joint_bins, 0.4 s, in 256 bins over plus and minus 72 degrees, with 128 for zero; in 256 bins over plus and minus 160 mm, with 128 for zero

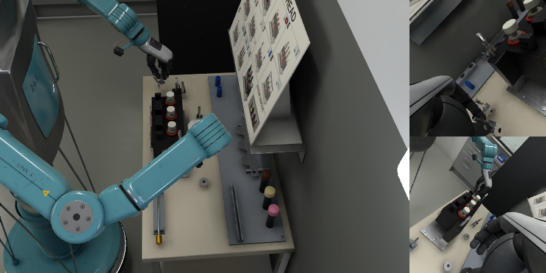R joints 63 39 -47 83 93 -86 -55, 505 -194 218, 0 0 -100, 1 100 0, 32, tips 15 23 124, 24 70 125, 7 71 125. L joints 27 54 -46 124 27 -67 46, 425 228 93, 0 0 -100, -98 20 0, 0, tips 16 -37 124, 17 -56 126, 6 -44 65. Torso joints 360. Base. Camera 447 -846 1075, 7 64 -77, 100 -9 2

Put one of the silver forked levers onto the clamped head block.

128 128 128 128 128 128 128 86 128 128 128 128 128 128 128 128 128 132 133 125 136 140 137 109 0 128 128 128 128 128 128 128 128 128 128 128 128 128
